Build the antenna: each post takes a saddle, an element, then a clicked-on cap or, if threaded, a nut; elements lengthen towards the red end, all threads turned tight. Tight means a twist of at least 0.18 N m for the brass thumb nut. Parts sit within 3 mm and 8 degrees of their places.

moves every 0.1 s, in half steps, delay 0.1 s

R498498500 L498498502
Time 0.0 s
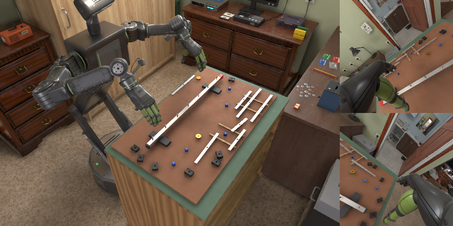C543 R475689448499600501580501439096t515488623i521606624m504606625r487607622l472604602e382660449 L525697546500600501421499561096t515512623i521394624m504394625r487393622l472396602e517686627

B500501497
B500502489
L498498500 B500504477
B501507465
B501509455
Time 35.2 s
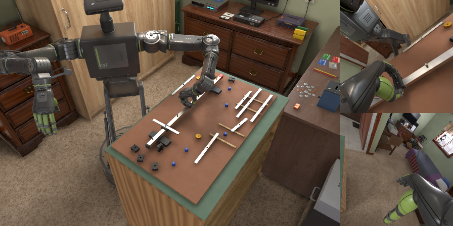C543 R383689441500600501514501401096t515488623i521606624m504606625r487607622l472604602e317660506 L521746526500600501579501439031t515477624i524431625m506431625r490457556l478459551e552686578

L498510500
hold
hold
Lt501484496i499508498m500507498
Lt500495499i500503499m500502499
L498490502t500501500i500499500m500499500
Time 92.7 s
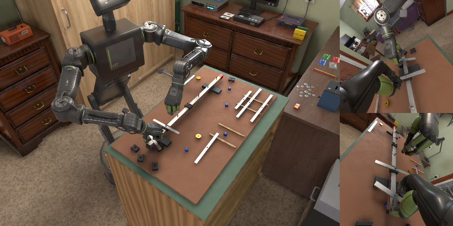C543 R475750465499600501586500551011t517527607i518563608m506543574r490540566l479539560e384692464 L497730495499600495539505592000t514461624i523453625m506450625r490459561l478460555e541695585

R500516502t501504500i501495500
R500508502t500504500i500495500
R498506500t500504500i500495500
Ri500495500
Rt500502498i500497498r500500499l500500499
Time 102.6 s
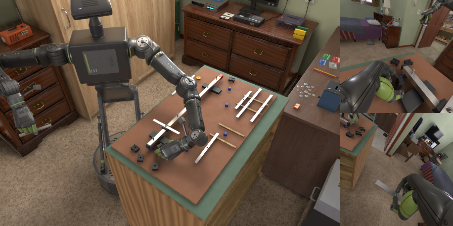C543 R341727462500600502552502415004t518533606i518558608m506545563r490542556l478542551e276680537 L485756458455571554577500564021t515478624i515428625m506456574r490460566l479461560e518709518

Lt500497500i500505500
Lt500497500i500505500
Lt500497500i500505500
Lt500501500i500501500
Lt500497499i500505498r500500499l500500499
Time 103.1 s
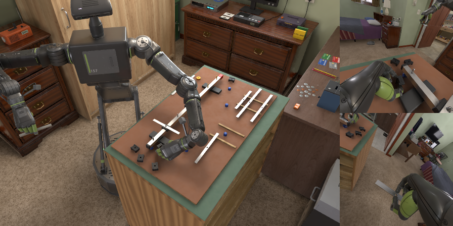C543 R341727462500600502552502415004t518533606i518558608m506545563r490542556l478542551e276680537 L485756459455571554577500564014t515474624i515433626m506456574r490460566l479461560e518710518

Lt500492498i501508497m500500497r500500497l501500497
Lt501491498i501507498
Lm500500497r500500497l501499497
Rt498503498i501493496r500501499 L498490502m500500497r500500497l501500497
L498478502m500500497r500500497l500500498
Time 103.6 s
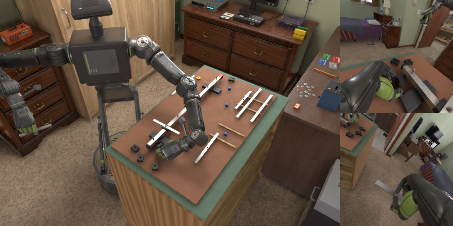C543 R341727462500600502552502415004t518533606i518558608m506545563r490542556l478542551e276680537 L485756459455571554577500564013t515474624i515435625m506456570r490460563l479460556e518709518

L500460502m500500497r500500497l500500498
L502446502
L502438502m500500497r500499497l500499498e514470501
L500436502
L500438502498498498500m500500497l500499498
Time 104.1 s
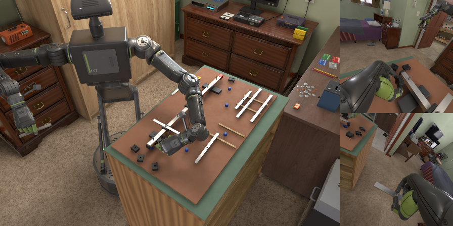C543 R341726462500600502552502415004t517533607i518558608m506545563r490543555l478542551e276680537 L485743458455571554577500564013t515474624i515435625m506456566r491460558l479460553e522703520

L503444504495496495500m500499498r499499499
L509458504486490488500
L513474506478484480500
R501498504 L516484507473480472500m500499499r500499499l500499499
L516490507470478467500
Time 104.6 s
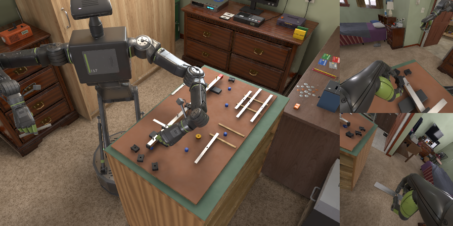C543 R341727462500600502552502415004t517533607i518558608m506545563r490543555l478542551e276680537 L487733459460582540570499571014t515474624i515435625m506455563r490459557l478459552e531698530

R500498502 L515494505469478465500
L515496505471478463500
L513496506473476462500
L513494504473476462500
L513496504474478460500
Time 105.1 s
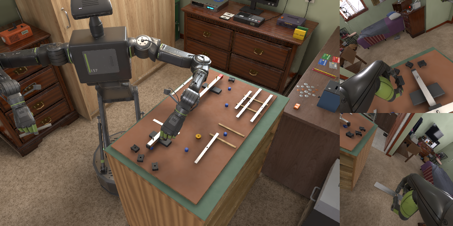C543 R341727462500600502552502415004t517533607i518558608m506545563r490543555l478542551e276680537 L492732459487599509553499585014t515474624i515435625m506454563r490458556l478458551e538692545

L511498504478478457500
L511498504480476457500
L513498502482476457500
L512500500483476454500
L512500500485476454500e487508464
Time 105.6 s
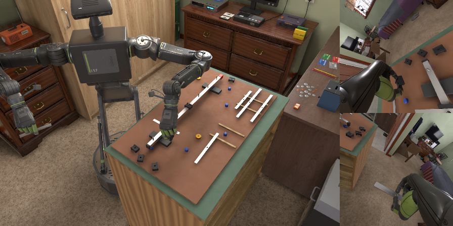C543 R341727462500600502552502415004t517533607i518558608m506545563r490543555l478542551e276680537 L497732458528596492533499594014t515474624i515435625m506454563r490458556l478458551e538691544

L510502498488478455500e482512455
L512502498490478455500e477520449
L510510500492480459500e475522452
L508520501494482467500e476522460
L506536501496488478500e481522473
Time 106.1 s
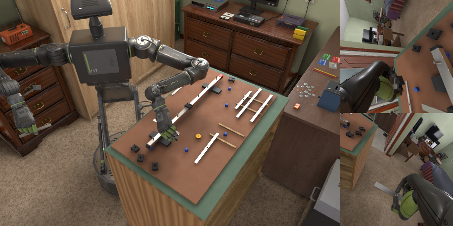C543 R341727462500600502552502415004t517533607i518558608m506545563r490543555l478542551e276680537 L501734458565576492513499599014t515474624i515435625m506454563r490458556l478458551e532696532

L504550501498496490500
L502558502499500496500
Rt500503498 L502560502
L500556502
L500548502
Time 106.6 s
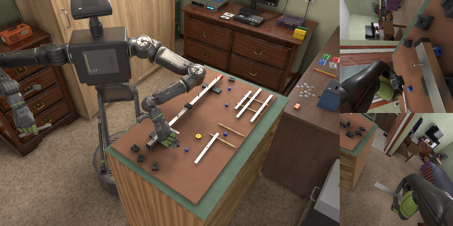C543 R341727462500600502552502415004t517533607i518558608m506545563r490543555l478542551e276680537 L502748458571571494509500600014t515474624i515435625m506454563r490458556l478458551e530703531

L500536502500500500500
L500526502
L500516502
L500508502
L500502502
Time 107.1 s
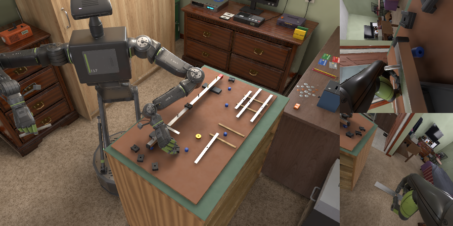C543 R341727462500600502552502415004t517533607i518558608m506545563r490543555l478542551e276680537 L502757458571571494509499600014t515474624i515435625m506454563r490458556l478458551e529706531

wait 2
Lt501494499i501505499r500499500
Lt500498500i500502500
Lt500501500i500499500r500501500
Lt500503500i500497500r500501500
Lt500505500i500495500
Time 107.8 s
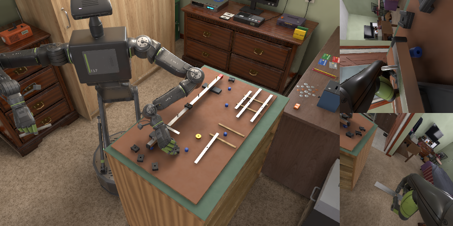C543 R341727462500600502552502415004t517533607i518558608m506545563r490543555l478542551e276680537 L502757458571571494509499600016t515475624i515433625m506454563r490458556l478458551e529706531

Lt500505500i500494500m500501505r500501504l500502504
Lm500502507l500501503
Li500497500m500502507r500501507l501502506
Lm500500506l501500503
L500492502m500500505r500500504l500500503
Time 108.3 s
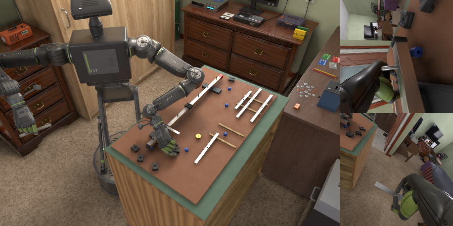C543 R341727462500600502552502415004t517533607i518558608m506545563r490543555l478542551e276680537 L502757458571571494509499600023t515480624i515427625m506457570r490460562l479460556e529706531

L500486502l500500502
L500476502r500500502
L500470502
L500466502l500500501
L502466502
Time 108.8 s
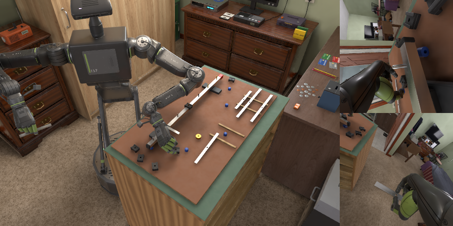C543 R341727462500600502552502415004t517533607i518558608m506545563r490543555l478542551e276680537 L502753458571571494509499600024t515480624i515426625m506457574r490460566l478460558e529704531

L502474502e504484497
L500484502l501501501
L500492502
hold
hold
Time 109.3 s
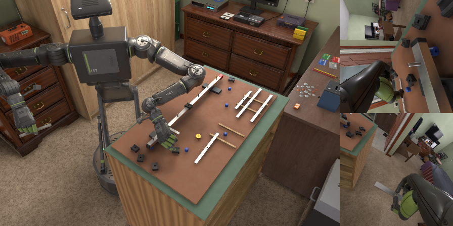C543 R341727462500600502552502415004t517533607i518558608m506545563r490543555l478542551e276680537 L502747457571571494509499600024t515480624i515426625m506457574r490460566l479461560e530701531

L500490502t500496500i500504500
Rt501503498 L500478502
L500464502500502502500t500496500i500504500
L498456502501502506500t500501500i499500500
L494456503503506514500t500496499i500504499m500500499r500500499l500500499
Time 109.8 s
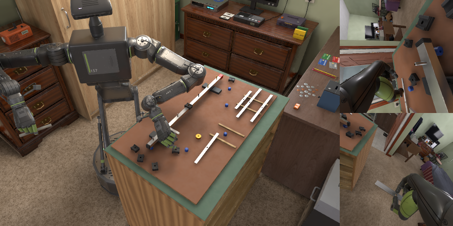C543 R341727462500600502552502415004t518533607i518558608m506545563r490543555l478542551e276680537 L502742457570571494510499600018t515476624i515430625m506457574r490460566l479461560e531699531

L492462503504512522500t500498500i500502500m499500500r499500500l500499500
L490474502506518531500i500503500
L486486503510522541500t500495499i501506499m500500498r500500498l500500498
L486492501512522543500t500499500i500501500m500500501r501500500l500501500
L486492499514524542500t500496499i500504499m500500499r500500499l500500499
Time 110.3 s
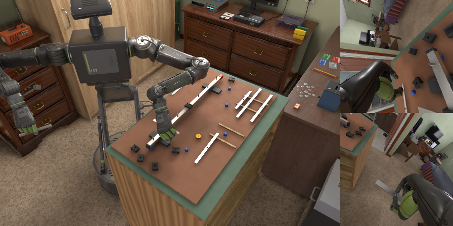C543 R341727462500600502552502415004t518533607i518558608m506545563r490543555l478542551e276680537 L498735457550586490523498597013t515473624i516433625m506457573r490460565l479461559e535694538

L486494499516524544500t500501501i500499501m500500501r500500501l500500501
L484494499518524543500t499502501i499498501m500500501
L482496499520524541500r500500501
L484496499521524539500t500502500
L483498497525524538500t500501500
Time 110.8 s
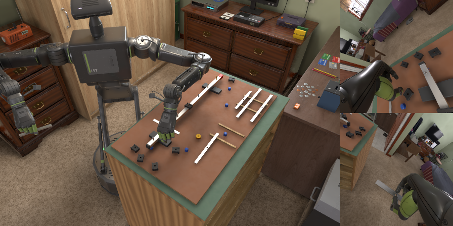C543 R341727462500600502552502415004t518533607i518558608m506545563r490543555l478542551e276680537 L492735457511599499545496589014t515473624i515433626m506457574r490460566l478461559e537691543

L481498497527526538500
L479498498529526537500e480510455
L479498498529524535500
L479498498530524533500
L477502498532526531500
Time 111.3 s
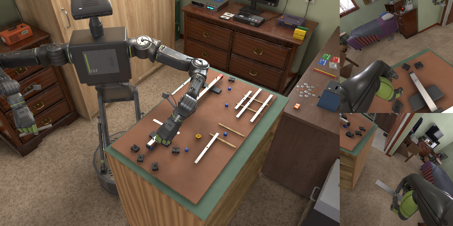C543 R341727462500600502552502415004t518533607i518558608m506545563r490543555l478542551e276680537 L486734456476593529568495573015t515475624i515432626m506457574r490460566l478461559e531696529

L477504496532526529500
L479504496533524526500
L483512497528520521500
L488522500521514514500
L492534503514508508500
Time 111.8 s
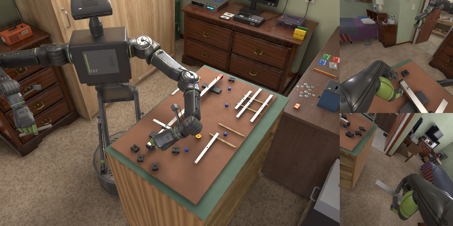C543 R341727462500600502552502415004t518533607i518558608m506545563r490543555l478542551e276680537 L480736456465573559583495555015t515475624i515432626m506457574r490460566l478461559e516700512

L497542505507504503500
L501542506
L501536506
L501526504
L500516502
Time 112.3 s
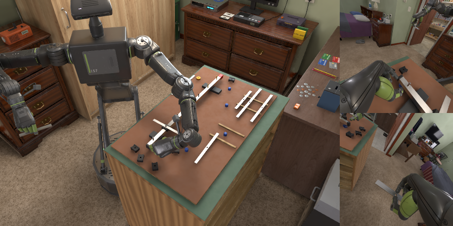C543 R341727462500600502552502415004t518533607i518558608m506545563r490543555l478542551e276680537 L479747457465569563585495553015t515475624i515432626m506457574r490460566l478461559e512705510

hold
hold
hold
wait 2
L503498504
hold
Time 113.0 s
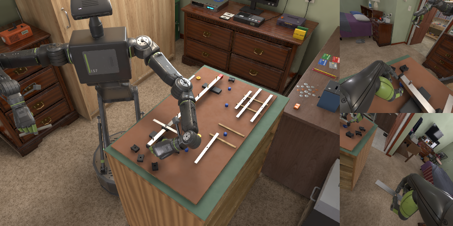C543 R341727462500600502552502415004t518533607i518558608m506545563r490543555l478542551e276680537 L479748457465569563585495553015t515475624i515432626m506457574r490460566l478461559e512705510

hold
hold
L501506504
L501514504
L499520506
L499522506
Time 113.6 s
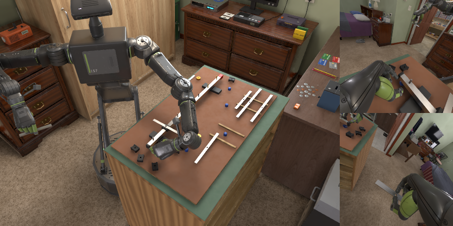C543 R341727462500600502552502415004t518533607i518558608m506545563r490543555l478542551e276680537 L479751457465569563585495553015t515475624i515432626m506457574r490460566l478461559e511706510

L497522507
L495520507
Rt498503497 L494514509
L493510507
L491508508
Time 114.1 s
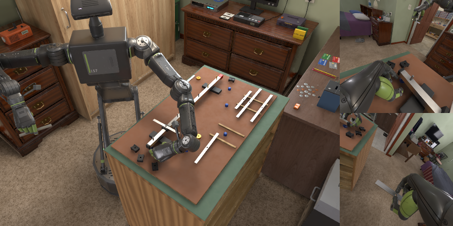C543 R341727462500600502552502415004t518533607i518558608m506545563r490543555l478542551e276680537 L478756458465569563585495553015t515475624i515432626m506457574r490460566l478461559e511709511

L490506510
L490502510e507498505
L487500508
L489500508
L491502508
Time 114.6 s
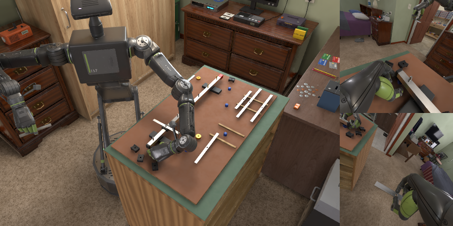C543 R341727462500600502552502415004t517533606i518558608m506545563r490543555l478542551e276680537 L475758460465569563585495553015t515475624i515433626m506457574r490460566l478461559e513710513

hold
Li500499500
Li500498500
hold
L499500504t500495500i500504500
hold
Lt500495500i500504500
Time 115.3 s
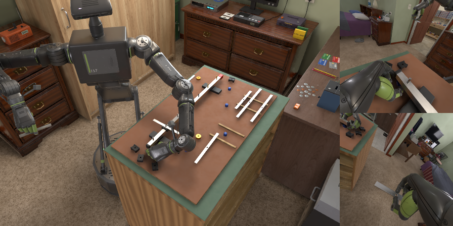C543 R341727462500600502552502415004t517533606i518558608m506545563r490543555l478542551e276680537 L474758461465569563585495553012t515472624i515434625m506457574r490460566l478461559e513710513

Lt500496500i500505500
Rt500502498 Lt500496500i500504500
Lt500496500i500501500
Lt500498500
Lt501497499i501507498
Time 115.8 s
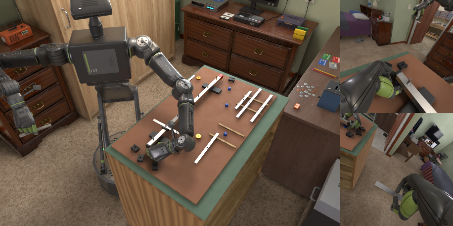C543 R341727462500600502552502415004t517533606i518558608m506545563r490543555l478542551e276680537 L474758460465569563585495553006t515467625i515436626m506457574r490460566l478461559e513710513

Lt500493498i501512497m500500497r500500497l501500498
hold
Lm500500497r500500497l501499497
Lt501493498m500500497r500500497
Lm500500497r500500497l501500498
